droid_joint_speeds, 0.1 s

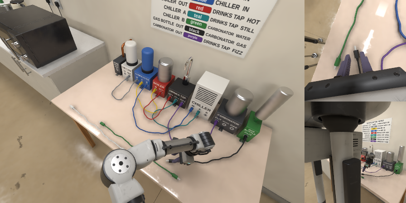R joints -70 98 106 109 -85 -96 -161, 640 223 66, -22 35 -91, 84 55 1, 28. Torso joints 672. Base. Camera 336 184 829, 55 35 -76, 57 -82 3

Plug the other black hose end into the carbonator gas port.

[0.01, -0.07, 0.07, -0.03, 0.10, 0.05, 0.03, 0.75, -0.001, 0.000, 0.000, 0.00]
